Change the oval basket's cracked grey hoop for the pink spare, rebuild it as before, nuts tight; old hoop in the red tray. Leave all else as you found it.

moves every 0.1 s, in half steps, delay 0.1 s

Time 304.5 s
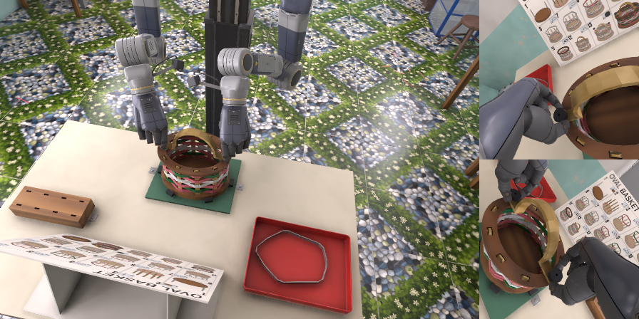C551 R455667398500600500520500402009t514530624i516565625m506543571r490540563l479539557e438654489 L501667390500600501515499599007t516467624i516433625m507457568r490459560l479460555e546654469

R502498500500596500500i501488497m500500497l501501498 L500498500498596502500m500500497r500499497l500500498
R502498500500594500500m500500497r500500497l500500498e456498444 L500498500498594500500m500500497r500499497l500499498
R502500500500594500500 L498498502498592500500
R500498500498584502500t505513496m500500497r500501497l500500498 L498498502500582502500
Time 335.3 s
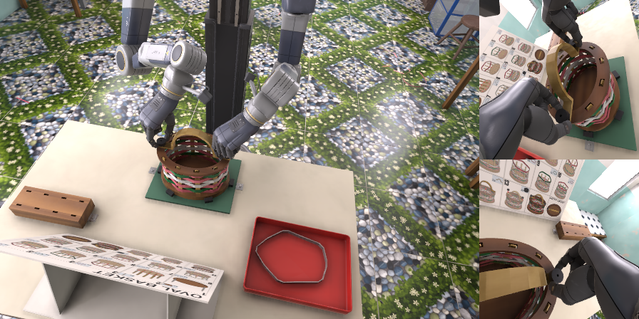C551 R456667398500600500425500434010t514530624i516564625m507545563r490543556l478542551e427651467 L501667389499600500593501538010t518470624i515435625m507455563r490457556l478458551e545654460

Lt494487496i503514496
hold
Rt505513496 L500498502500500500500
hold
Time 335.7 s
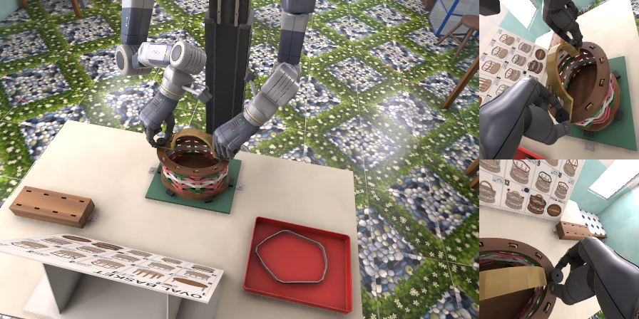C551 R456667398500600500425500434010t514530624i516564625m507545563r490543556l478542551e427651467 L501667389500600499592501538010t517470624i515435625m507455563r490457556l478458551e545654460

hold
hold
Rt504511497i501489497 L496500504t495489497i502513496
R500498502500492500500t502505499i501495499 L494500506502496500500t498495499i501506499
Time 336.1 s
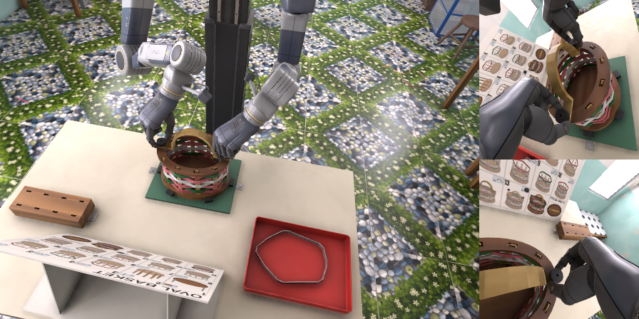C551 R456667398500600500425500434010t515530624i516564625m507545563r490543556l478542551e427651467 L501667389500600499592501539010t517470624i515435625m507455563r490457556l478458551e545654460

R500500502500460500500t500499500i500501500 L494500506502464500500t501500500i500499500
R500500504500426498500t500498500i501502500 L496500506502430500500t501501500i500497500
R500500504500412498500t500497500i500503500 L498498506502412500500t502502499i500495500
R500498502500408500500t499500500i500499500 L498498504500408500500t501499499i500499500
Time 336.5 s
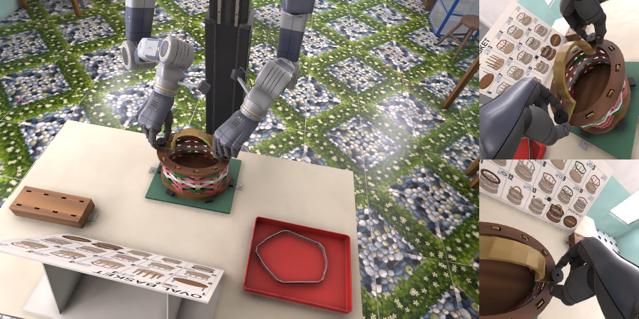C551 R456667398501600501462501407014t515528624i516567626m507545563r490543556l478542551e431654482 L500667390500600501567499574013t516472624i515433625m507455563r490457556l478458551e545655468

R500498500498408500500t500499500i500499500 L500498500498408498500t500501500m500501503r500501502l500501501
R500498500496414500500t500503501m499499511r500497510l501497509 L500498498498414500500t498497500i500503500m499502512r500503510l501503509
R500498500498446500500t500503500i500495499 L500498498500444500500t498500500i500502499m499501511
R500500502500480502500t501509498i501490497m500499507r500498506l500499505 L500500500500478500500t499494499i501507499m500500506r500501506l501501505
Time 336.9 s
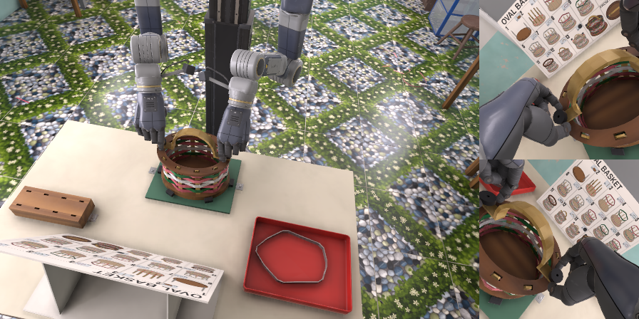C551 R456667398501600500518500402012t515528625i516566626m506543571r490541563l479539557e438654489 L500667390500600500516500599011t515472624i515434625m506457572r490460564l479461558e546655469

Rt501513496i502486496m500500498r500501497l500501498 L502500502t501489497i502511497m500499498r500499498l500499498
R500500504500506500500t501514496i502487496r500500497l501500497 L502498504500508500500t501491498i501509498m500500497r500500497l501500497
R500500504500538500500t500513496i502487496m500500497r500500497l501501498 L502500504500540500500t501491498m500500497r500500497l501499497
R502500502500574500500m500500497r500500497l501501498 L502500502500574500500t500492498m500500497r500500497l501499498
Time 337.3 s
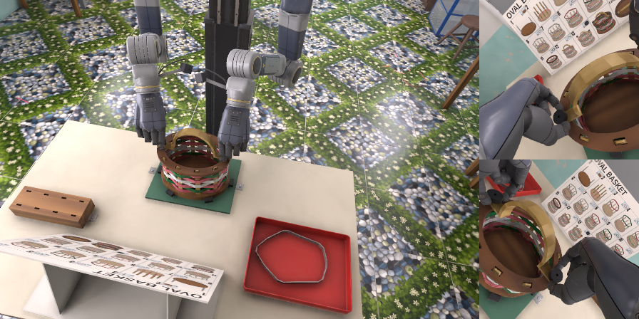C551 R455667398500600500508500400009t515530624i516564625m506543569r490541562l479539556e438654490 L500667390500600501526499596009t516470624i516436625m506456570r490460562l479461556e546654470

R502500502500590500500m500500497l500500498 L502498502500588500500t499491498i501509498m500500497l500500498
R500500502500592500500t503513496m500500497r500501497l500500498 L500500500500592500500t499489497i501511497m500500497r500500497l500500498
R500500500500594500500 L500500500500594502500t499488497i502512497m500500497r500499497l500500498
R500500500500588500500t504512497m500500497r500501497l500501498 L500498500500588502500m500500497l500499498
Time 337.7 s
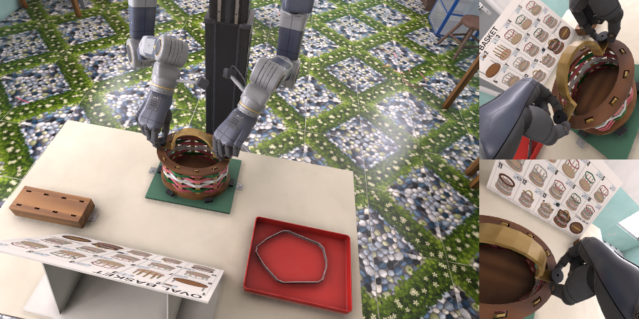C551 R456667398500600500444500417009t513530624i516564625m506543566r490542558l479540553e428653475 L500667390500600501581499559009t516470624i515436625m507456567r490460559l479460553e545654465

R500498500500556500500 L500498502500556502500i502512496m500500497r500499498l500499498
L498498504500522502500t496488496r500499498
Rt507514497m500501499r499501499l500501499 Lt497487496m500499498l500499499
hold
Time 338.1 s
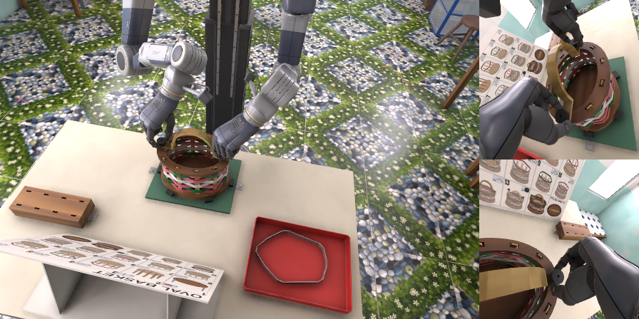C551 R456667398499600500425500434009t511529624i516563625m506544563r490542556l478541551e428651467 L501667389499600500593501537009t519470624i515435625m507456564r490458556l478459551e545654459

Rt508514496m500502499 Lr499499499
hold
L496500506
hold
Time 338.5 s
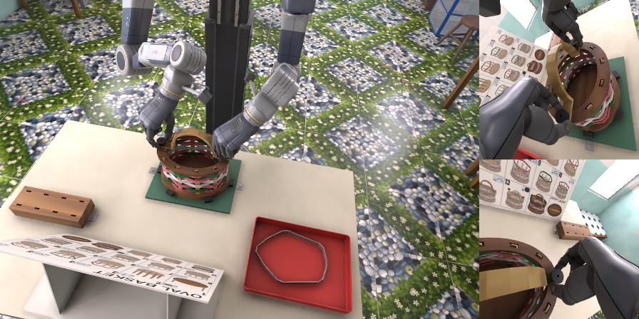C551 R456667398500600500425500433010t513529624i516563625m506545562r489543556l478542551e427651467 L501667389499600500593501538010t520470624i515435625m507455563r490458556l478458551e545654459

hold
Rt508514496i501489497
L500498502500500500500
hold
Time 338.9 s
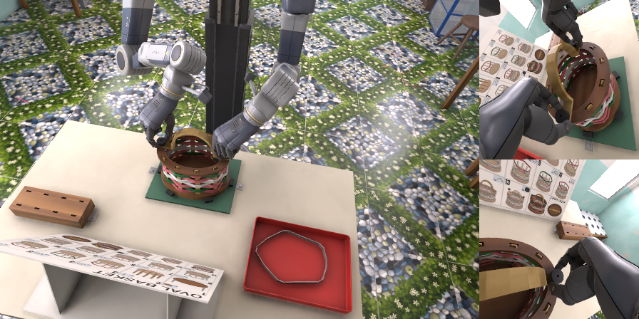C551 R456667398500600500425500433010t514530624i516563625m506545562r489543556l478542551e427651467 L501667389499600500593501538010t520470624i515435625m507455563r489458556l478458551e545654460

hold
hold
hold
L500498502500500500500
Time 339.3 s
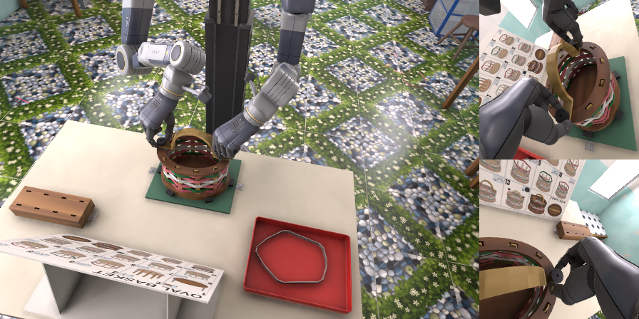C551 R456667398500600500426500433010t515530624i516564625m506545562r489543556l478542551e427651467 L501667389499600500592501538010t520470624i515435625m507455563r489458556l478458551e545654460

hold
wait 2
Rt504508498i500493498 L496498504t498493498i501508498
R500498502498494500500t501501500i500499500 L494498506502496500500t499499500i500501500
R500500504500470500500t500499500i500501500 L494498508502472500500t500501500i500499500
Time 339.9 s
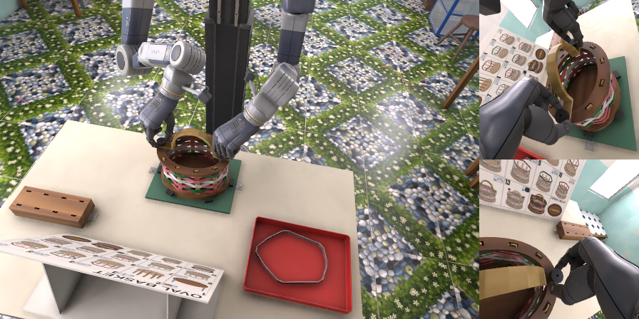C551 R456667398500600500426500433010t515529624i515564625m506545562r489543556l478542551e427651468 L501667389500600500592500539010t520470624i515435625m507455563r489458556l478458551e545654460

R500500504500442500500t500498500i500502500 L496500506500444500500t500502500i500497500
R498500504500430500500t500497500i500503500 L498500504500430500500t501502500i500496500
R500498504500428500500t499500500i501499500 L498498504500428500500t501499500i500499500
R502498502500426500500t500500499i501499500 L500498502500428500500t498500500m500501504r500500503l501502502
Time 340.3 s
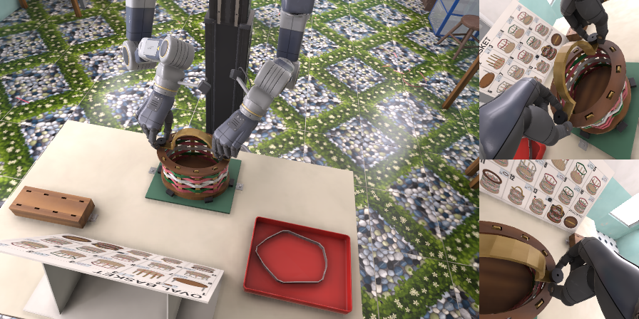C551 R455667398500600501460501408015t515527624i515567625m506545562r489543556l478542551e432654483 L500667390500600501569500573014t520473624i515432625m507455563r489458556l478458551e545655469

R500498500498432500500t500504500i499500500m500498512r501498510l501497509 L500498500500432500500t495497500i500504500m500501512r501502510l501503509
R500498500496458500500i499501500 L500498500500456500500t496496500i501507500l501502508
R500500502498484500500 L502500500500482500500i500505500
Rt500501499i500496499l500500502 Lt499500500i500501500
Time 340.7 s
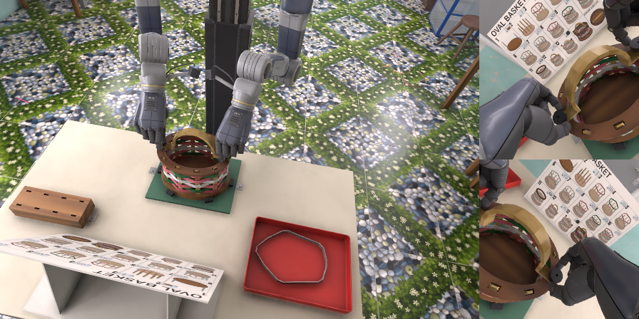C551 R456667398500600500498500400012t515529624i515568625m506543573r490541565l479539559e439654490 L500667390499600501535500594010t516471624i515435626m507457574r490460565l479461559e546654471

R500500502500506500500t501506498i501490498m500500498r500500499l500501498 L500500502500506500500t500493498i501506498m500500499
R500500502500530500500t501511497i502485496m500500497r500500497l501500497 L500500502500532500500t501487496i502513496m500500497r500500497l500500497
R502500502502558500500t501514496i502484495m500500497l501500497 L502500502500558500500t501483495i502517495
R502500502502572500500t502515496m500500497r500500497l501501497 L502500502498572500500i502516495m500500497l501500497
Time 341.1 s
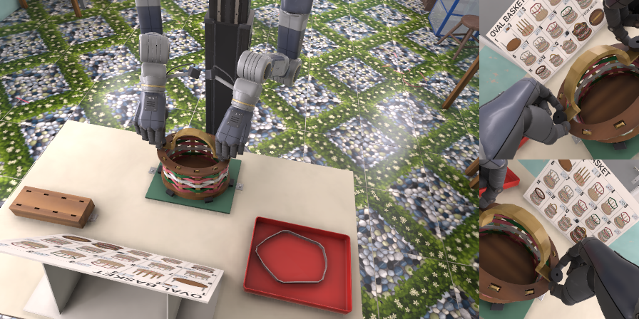C551 R456667398501600500484500401009t514530624i515564625m507543572r490541564l479539557e435654487 L500667390500600501549499587008t516469624i516436625m507456573r490459564l479461558e545655470

R498500500500574502500t504516496m500500497r500500497l501500497 L502500500498574500500t500484495i502516495m500500497r500500497l501499498
R498500500500574500500m500500497l500500498 L502498500500574500500m500500497l501499498
R498498500500570500500t505516495i502487496m500500497r499500497l500500498 L500498502500570500500t497486495m500500497r499500497l500500498
R498498500500546500500 L498500504500546502500t493487495i503517494m500500497r499500497l500500498
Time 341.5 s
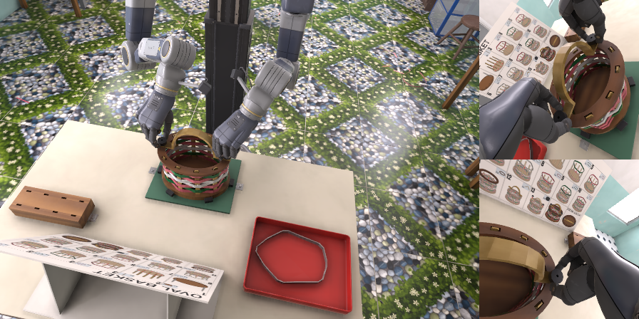C551 R456667398500600500435500424009t511529624i515563624m507543568r491540561l479539554e428652470 L501667389500600500587500550005t523467624i515436626m507456569r491460561l479460555e545654461

Rt508516495m500500497r500501497l500501498 Lt493486495m500500497l500500498
Lt491486496m500500497r500499497l500499498
Rt511516496m500500497r500501498l500501498
Lm500500497l500499499
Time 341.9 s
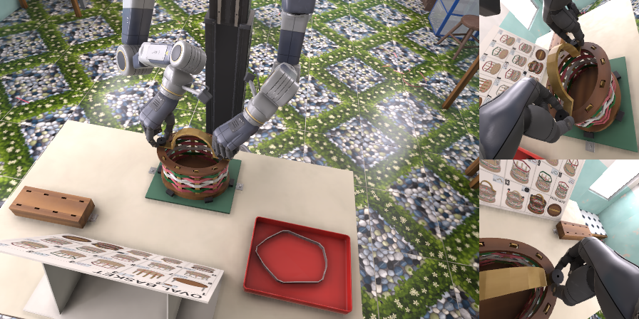C551 R456667398500600500425500433009t510530623i516563625m507543565r490541558l479540552e428651467 L501667389499600499592501538005t526467623i515436626m507456566r490459558l479460552e545654460

hold
Rm500501499r500501499l500501499 Lm500499498r500499499l500499499
L500498502500500500500
Rt509517495
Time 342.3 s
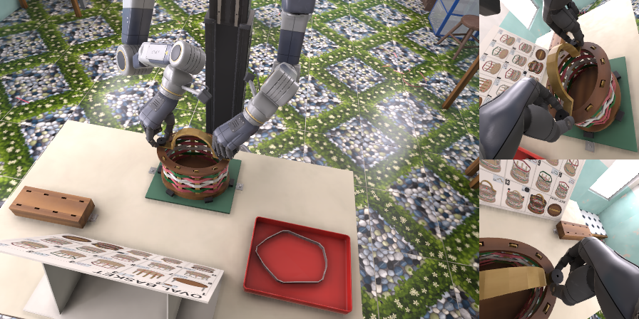C551 R456667398500600500425500433009t512529624i516563625m507544563r490542556l478541551e428651467 L501667389499600499592501538006t526466624i515436626m507455563r490458557l478459551e545654460

hold
hold
L500500502500500500500
Rt510517495i501488497m500501500r499501500
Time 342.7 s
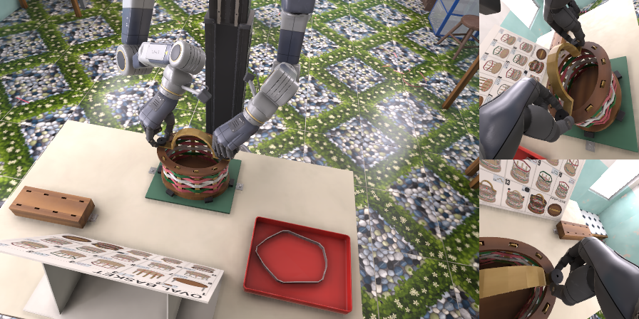C551 R456667398500600500425500433010t512529624i516563625m507544563r490542556l478542551e428651467 L501667389499600499592501539006t526466623i515436626m507455563r490458556l478458551e545654460

hold
hold
Lt494488496i503517494r500499499
Rt504508498i500494498 L498500506502504500500t496494499i501508498r500499500
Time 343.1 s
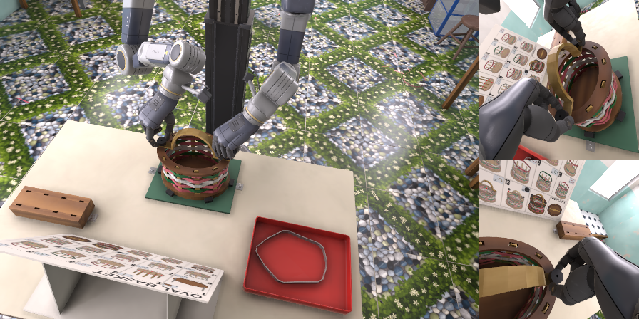C551 R456667398500600500426500433010t513529624i515563625m507545563r490543556l478542551e428651467 L501667389499600498592501540006t526466623i515436626m507455563r490458556l478458551e545654461

R500500502500494500500t500499500i500501500 L496500508504500500500t500501500i500499500r500501500
R500500504500470500500t500498500i500502500 L496500508504474500500t500502500i500498500r500501500
R500500504500442500500t501497500i500503500 L496500506502444500500t499503500i500497500
R500500504500430500500t501497500i500503500 L498498504500430500500t500503500i500495500
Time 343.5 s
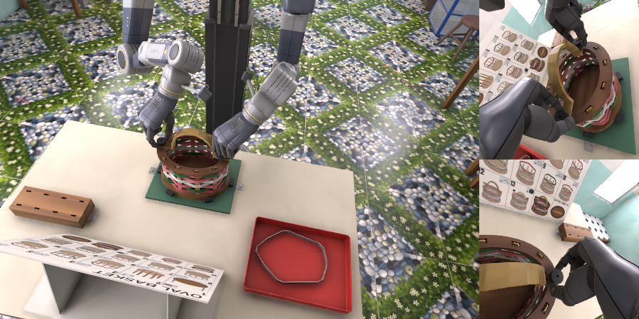C551 R456667398500600500432500426013t512527624i515565625m507545563r490543556l478542551e428652471 L500667389499600500588500547008t526468624i515435626m507455563r490458556l478458551e545654462

R500498504498428500500t500499500i500501500 L500498502500428498500t499502500i500498500m500500501r500500501
R502498502498428500500t501500500m500499505r500500503l500499501 L500498500500428500500t496503500m500501504r500500503l500501501
R500498500498432500500t502504500i500497500m499498512r500497510l501497509 L500498500500432500500t489497501i500505500m499501512r500501510l501503509
R500498500498456500500t502505500i500499500 L502498500500456500500t490497501i500506500
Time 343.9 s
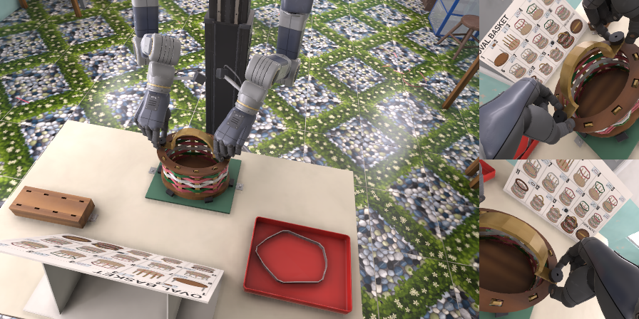C551 R456667399500600500486500401015t514526624i515567625m507544565r490543558l478541551e438654489 L500667390500600501547500588012t523471624i515432626m507456565r490459558l478459552e546654471

R500500502i501495499m500500506r500498506l501499506
Rt501510498i501489497m500501498r500500499l500501499 Lt498498499m500500502
R500500502500506500500t501516495i502484495m500500497l501500497 L502500502500506500500t500492497i501509497m500500499r500500499l500499499
R502500502502530500500m500500497r500500497l501500497 L502500502500530500500t501486495i503515495m500500497r500500497l500500497
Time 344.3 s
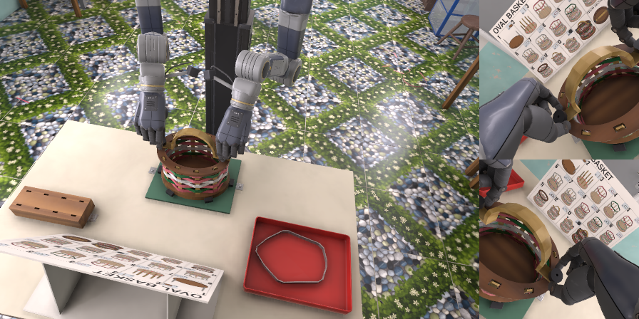C551 R456667398500600500499500400010t515529624i515565625m506544573r490540565l479539558e439654490 L500667390500600501535500594009t516470625i515434626m506456574r490459566l479461560e546654471

R502500502502558502500t502516495i502485495m500500497r500500497l501501498 L502500502500558500500t501482494i503518494l501500497
R500500502500570502500m500500497l501501498 L502500500498572500500t500484495m500500497r500500497l501500497
R498500502500574500500t505515496m500500497r500500497l500500498 L502498500498574500500t500484495m500500497r500500497
R498500502500576500500m500500497l500500498 L500498502500576500500m500500497l500500498
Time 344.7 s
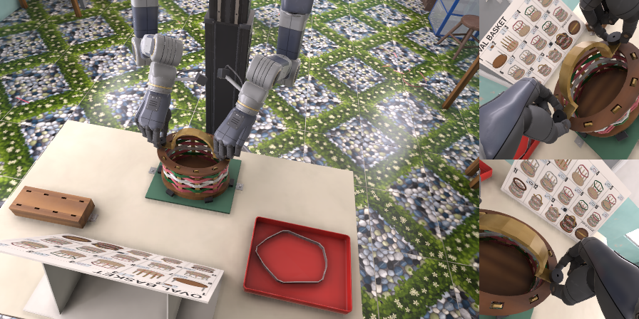C551 R456667399500600500458500409009t512530624i515564625m506544568r490540561l479540555e430654479 L500667390500600500570500571007t518468624i515436625m506456571r490460563l479461556e545655467

R500498500500570500500i502486496m500500497r500501497l500500498e476482408 L500498502500572502500m500500497r500500497l500500498
R502498500500544500500t508515496m500500497r500501497l500501498 L498498504500546502500
Rt512516496i502488497m500500497 Lt493484494m500500497r500500497l500499498
L496498508
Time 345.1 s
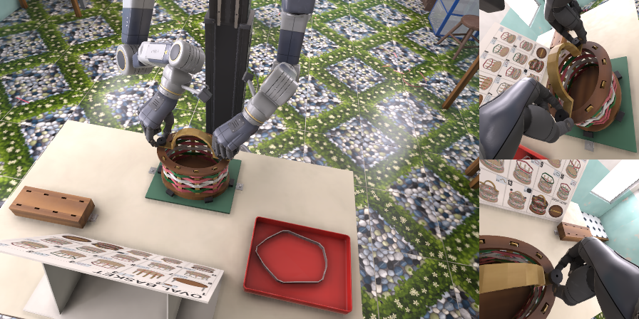C551 R455667398499600500425500433008t508530623i515562624m507544565r490541558l479540552e427651467 L501667389500600499592500538008t524468624i515435626m506456568r491460559l479461554e545654460

R502498502500500498500m500501498r500501499l500501499 Lt490484495m500500497r499499498l500499498
hold
Rt510512497i501490497 Li503518494m500499497r500499499l500499499
Rt503504499i500496499m500500501
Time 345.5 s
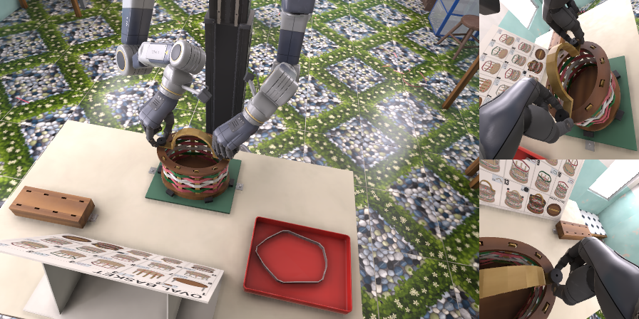C551 R455667399500600500425500434009t509530623i516563625m507545563r490542557l478541551e427651467 L501667389500600499592500538008t523468624i515435626m506456565r490459557l479460552e545654460

R502500500500494500500t500499500i500501500m500499501r500499501l500499501 Lt490484495r500499499l500499499
R502500502500468500500t500498500i500502500
R500500504500440498500t501497500i500503500
R500500504500428498500i500503500
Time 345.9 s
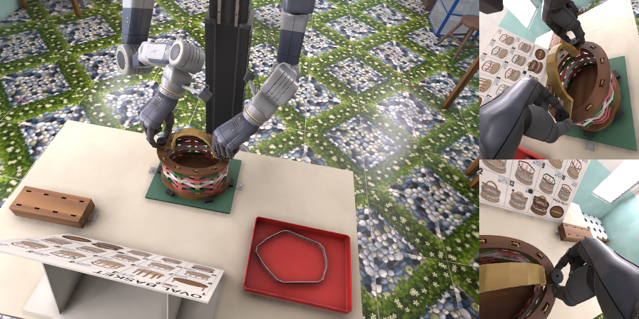C551 R456667398500600500437500422012t508528624i516565625m507544563r490541558l478541552e428653475 L501667389500600499592500538008t522469624i515435626m506455563r490458556l478458551e545654460

R500498502500428500500t501500500i500501500 Lt490484494r500499499
R500498502498428500500i500499500
R498498502498432500500t506504501i499497500m500500511r500500508l501499508
R498498502498456500500t506504501i499496500 L496500506
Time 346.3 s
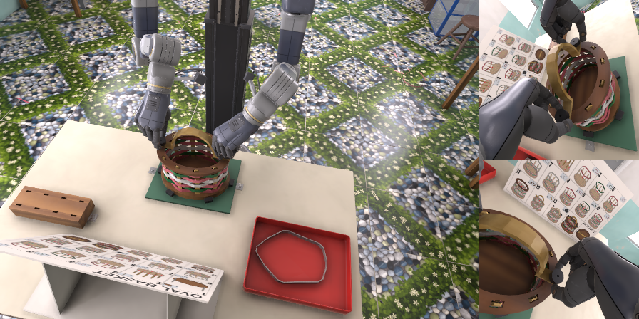C551 R456667398500600500486501401013t509527624i516566625m507544564r490541558l478540552e438655489 L501667389500600499592500538009t520469624i515435626m506455563r490457556l478458551e545654460

Rt505504501i500496500r500500507l501499506
Rt502499500i500495500
R500500502500506500500t502507498i501495498
R500500502500530500500t502514496i502489496m500500497r500500497l500500498
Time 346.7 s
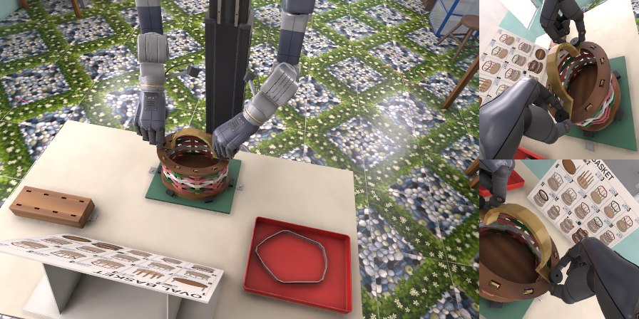C551 R456667398500600500498500400012t514527625i515564626m507544574r490540566l479539560e438654490 L501667389500600499592500538009t520469624i515435626m506455563r490457556l478458551e545654460

R500502504500558500500t502520494i502485494
R500500504500572500500i502485495m500500497l501500497e442494438
R500500504500574500500t505517495m500500497r500500497l501501497
R496500502500574500500t509517495m500500497 Lt492484494i504519493
